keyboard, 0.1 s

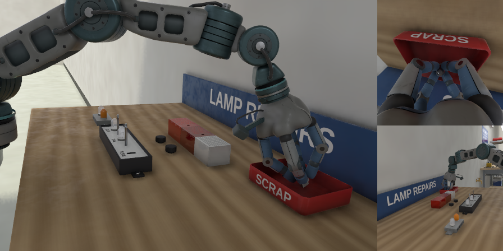R 233 243 577, 42 91 -4, 28 -8 96, 14, tips 0 -16 157, 17 0 158, 0 17 156, -16 0 158. Base. Camera 1130, 1 27 96, 100 -5 0

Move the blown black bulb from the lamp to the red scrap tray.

> x14 thumb 0 -7 4 index 12 0 7 middle 0 11 5 ring -13 0 6
